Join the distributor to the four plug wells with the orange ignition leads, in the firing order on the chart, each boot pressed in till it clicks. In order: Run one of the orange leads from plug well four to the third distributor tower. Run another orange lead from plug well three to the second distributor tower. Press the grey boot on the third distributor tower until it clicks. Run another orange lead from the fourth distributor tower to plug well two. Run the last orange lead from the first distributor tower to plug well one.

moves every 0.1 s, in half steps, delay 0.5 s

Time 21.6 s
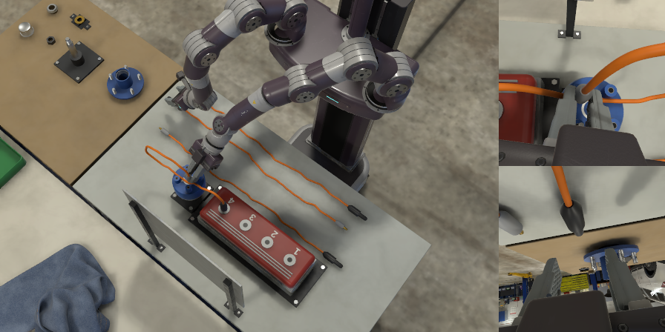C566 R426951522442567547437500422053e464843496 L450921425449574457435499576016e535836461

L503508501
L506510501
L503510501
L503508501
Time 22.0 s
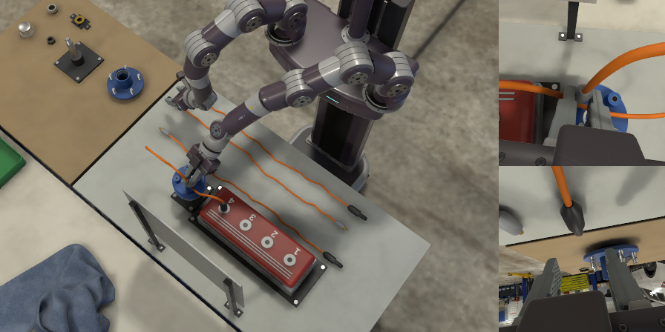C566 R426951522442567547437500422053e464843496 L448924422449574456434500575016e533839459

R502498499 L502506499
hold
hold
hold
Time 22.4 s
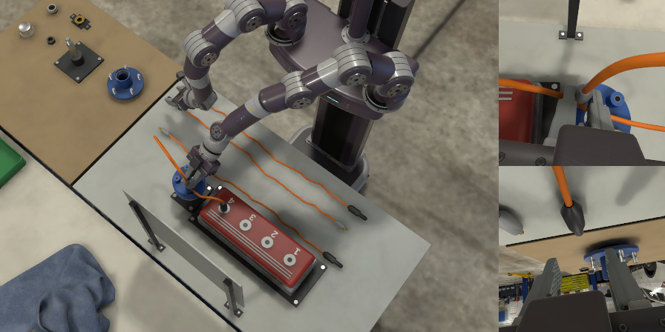C566 R427951522442567547437500422053e464843496 L448927422449574455434500575016e532842459

L501512497
L501520497e492514496
L501524497
L501528497
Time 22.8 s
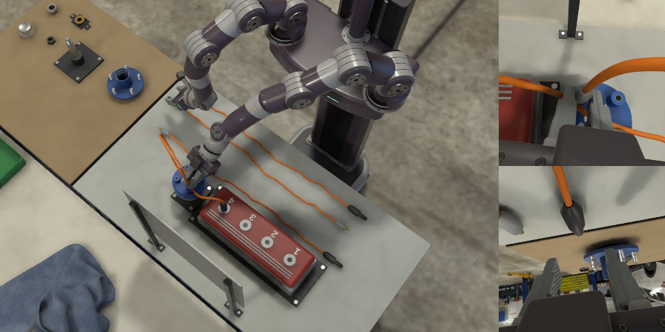C566 R427951522442567547437500422053e464843495 L448927422449573455434500575016e532843459

L501532497
hold
L499532496
hold
L499524496
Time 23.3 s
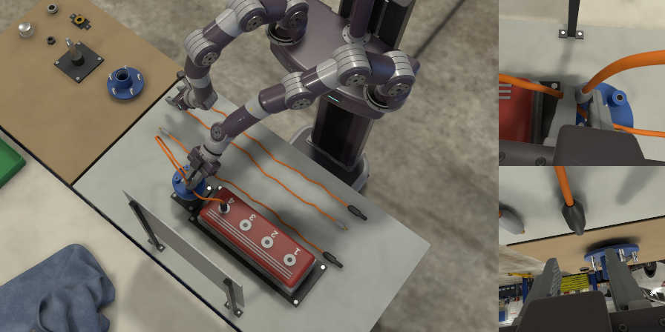C566 R427951522442567547437500422053e464843495 L448928422449573455434500575016e532844459

L499514496
L499510496
L501506497
hold
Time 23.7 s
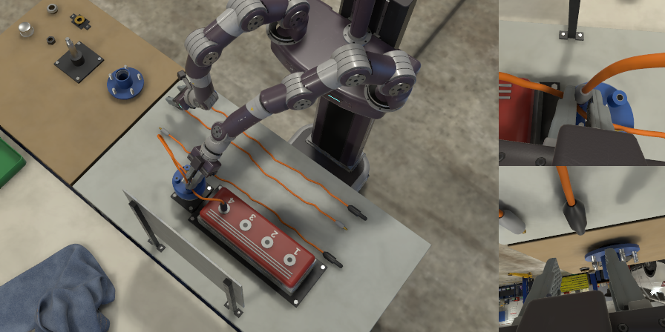C566 R427950522442567547437500422053e464843495 L448928422448572454434500575016e532845460

L501506497501502502500
hold
hold
L501506497502500499515
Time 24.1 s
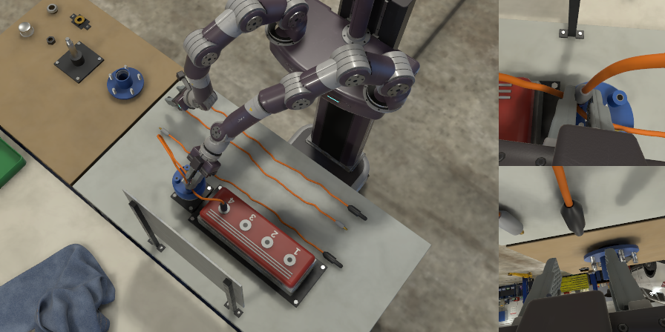C566 R427951522442567547437500422053e464843495 L448928422449573455434500575016e532844459

hold
hold
hold
hold
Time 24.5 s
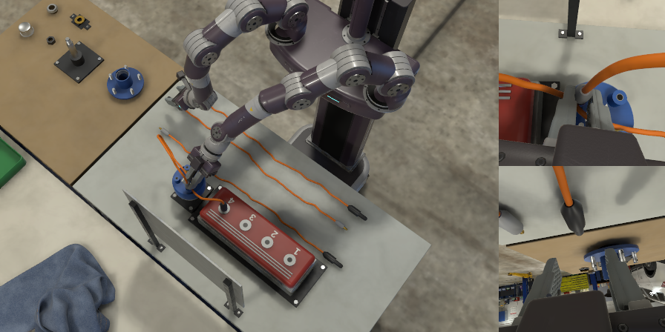C566 R427951522442567547437500422053e464843496 L448928422449573455434500575016e532844459

hold
hold
hold
L518478512
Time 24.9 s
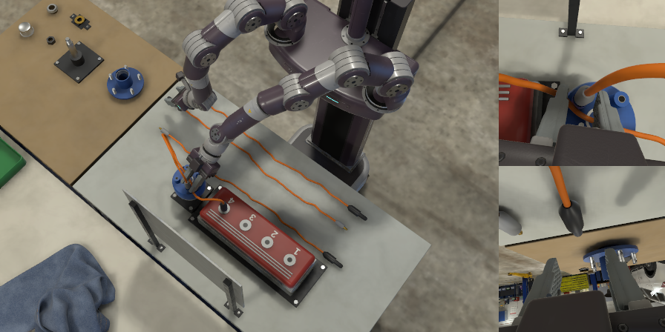C566 R426951522442567547437500422053e464843495 L448929422449574456434500575031e531844459

L537456528499502498500
L557448548496506488500
L575454563493512476521
L588466578491516465500
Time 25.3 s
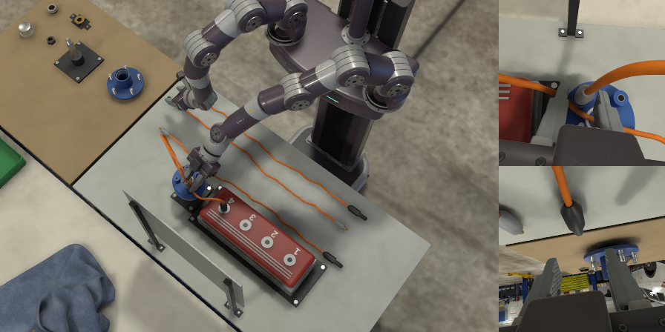C566 R426951522442567547437500422053e464843495 L448929422449574456434500575031e532844459

L595478585489518459500
L603492582491518455500
L612500574491518452500
L622508547491518452500
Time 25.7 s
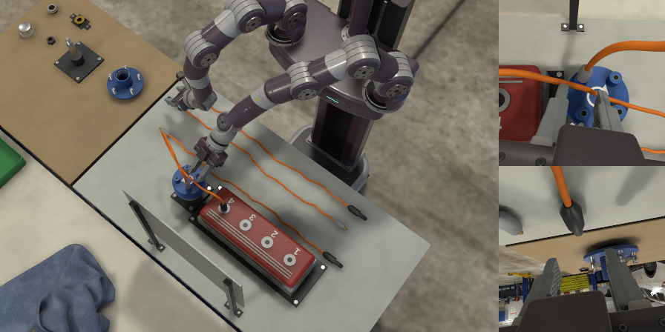C566 R426951522442567547437500422053e464843495 L456921429451576456437504577031e536834462

L631514517491518452500
L631518482494518453500
L626520457496518452500
L619522440497518451500
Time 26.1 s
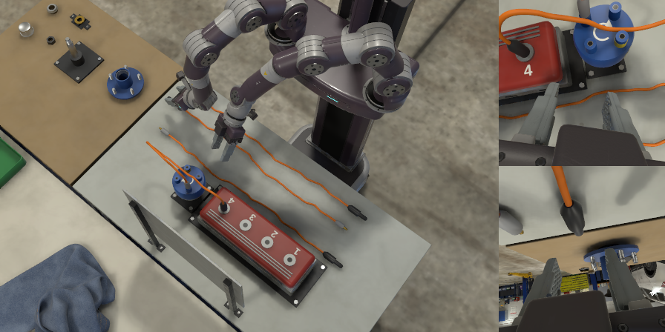C566 R426951522442567547437500422053e464843495 L476917447468584456453526584052e541818472

L615522430499518452500
L612522427500518454500
L612522427501518453500
L612526427501518453500
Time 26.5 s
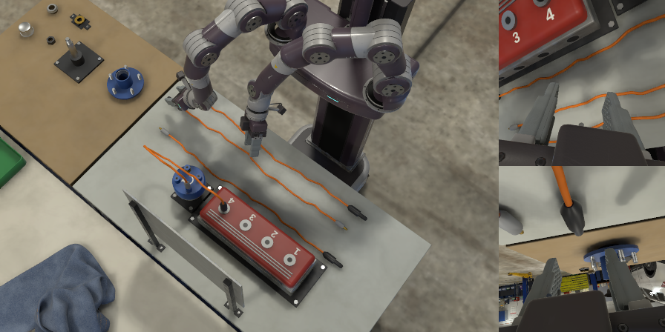C566 R427951522442567547437500422053e464843495 L502920448490588454477543587052e545811475

L611532428503520454500
L606538429505520455500
L603544431509520457500
L600550431510522459500
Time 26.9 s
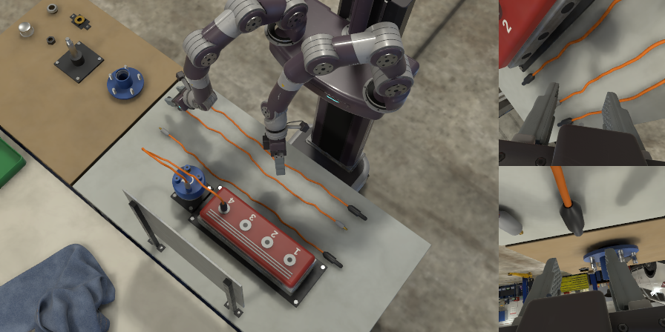C566 R426951522442567547437500422053e464843495 L525925434514588454504546589052e545810466

L597556433510524459500
L590558440510526459500
L580556447510524462500
L562546457511522466500
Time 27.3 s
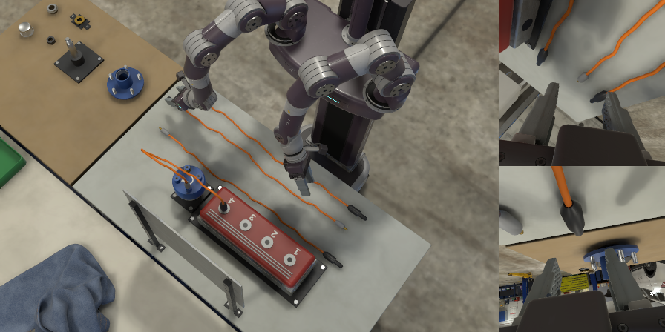C566 R426951522442567547437500422053e464843496 L548933419535582455531536588052e544816454

L546534468509518472500
L526518485506512484500
hold
hold
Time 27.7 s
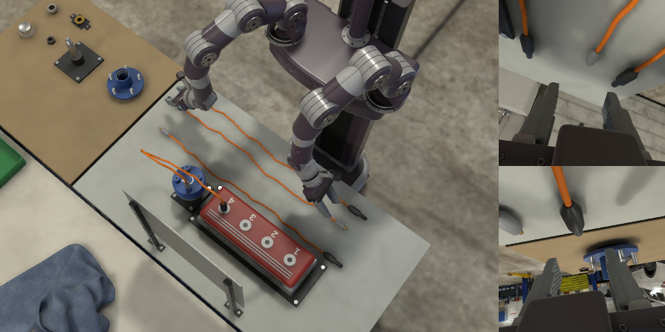C566 R426951522442567547437500422053e464843496 L567945405551573455554514583052e545831439

hold
hold
hold
R508518497500500500481 L504520499500500500476
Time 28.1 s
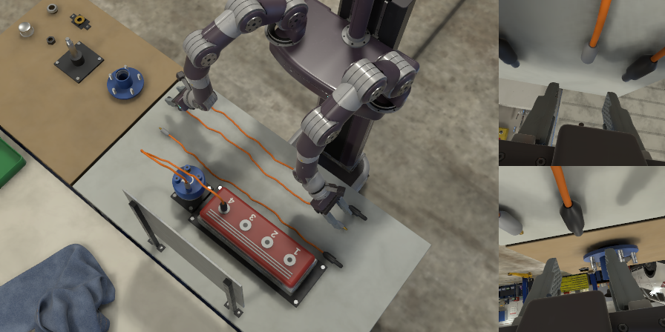C566 R427951522442567547437500422053e464843496 L575951400557567453563499577052e547843432

R511540495 L506542498
R511546495 L504550499
R508542497500502500500 L503546501498500501500
R504534499 L503536501
R503526501 L504524502
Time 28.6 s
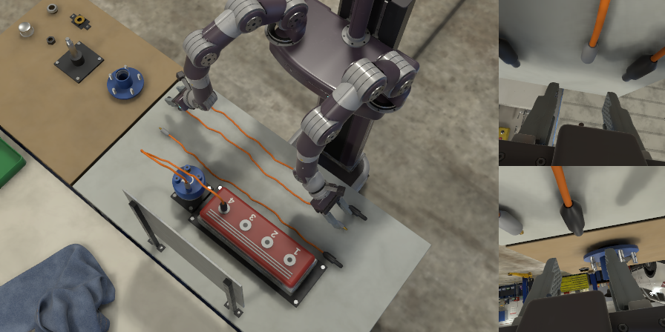C566 R426951522442567547437500422053e464843496 L575951400557567453564500577052e547843432

R503514501 L501514502
R503506501 L501506502
hold
L503500501
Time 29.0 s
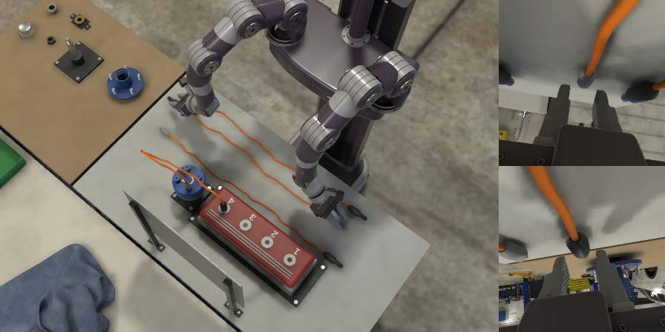C566 R428960521443567548436501423034e465852494 L576961400558567453563500577028e547853432

R502498499
R502498499500500500467 L503500501500500500472
hold
R503498501
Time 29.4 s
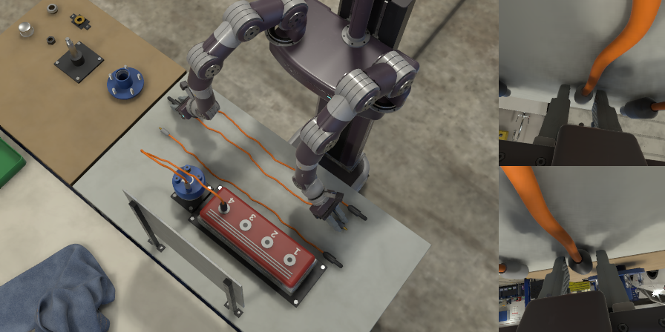C566 R428964521443567548436501423034e465856494 L576965400557567453563500577028e547857432

hold
hold
hold
hold
R513470491490506502500 L502490499501496504500
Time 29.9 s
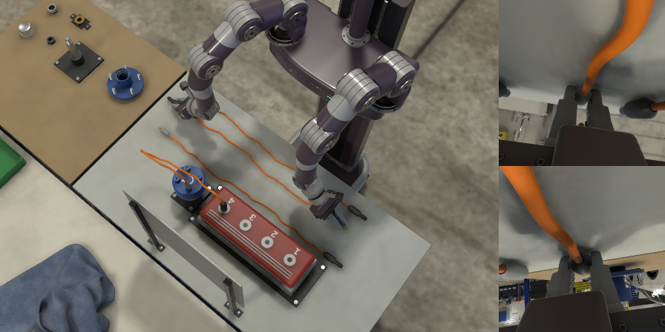C566 R428964520443567548436501423020e465856494 L576965400558567453563500577014e547857432

R526440477478512503500 L503478498500490510500
R539416465469516504500 L506468498499486513500
R549402459465520505500 L506464498499486513500
R558402447465522505500 L503462498500484514500
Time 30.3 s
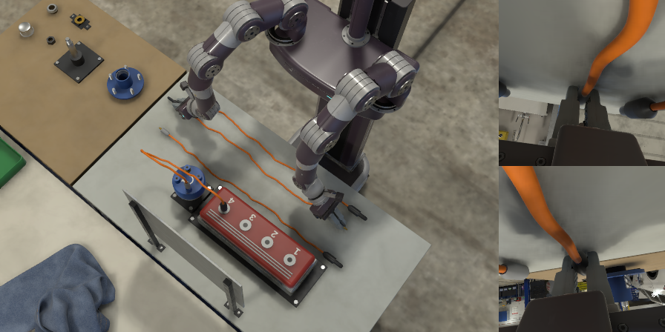C566 R428964521443567548436501423015e465856494 L576965400557567453563500577011e547857432

R566410440465522502500 L503462498499484516500
R573424430464522501500 L505462497499484516500
R579438424461520500500 L504462495497486514500
R585452419460520498500 L504462495497486514500
